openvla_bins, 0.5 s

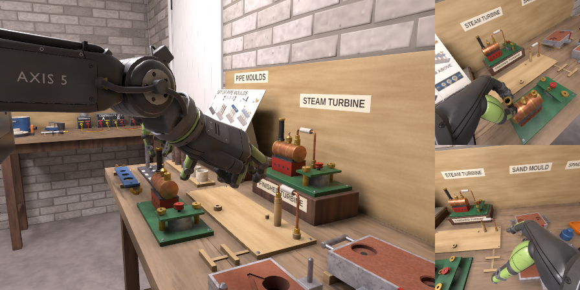R 6 47 525, -5 65 76, 100 -2 8, 96, tips 15 -12 123, 23 101 126, 6 107 125, -10 40 66, -21 39 60. L -167 21 903, 10 98 -15, -98 8 -18, 18, tips 15 -29 125, 24 -61 125, 6 -63 125, -10 -43 56, -22 -42 51. Camera 1196, -1 -98 -18

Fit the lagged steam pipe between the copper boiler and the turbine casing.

137 126 139 124 128 122 200 128 141 129 128 118 128 128 117 128 128 128 128 128 128 128 128 114 126 128 128 128 69 128 126 129 128 128 128 128 128 128 128 130 133 129 129 132
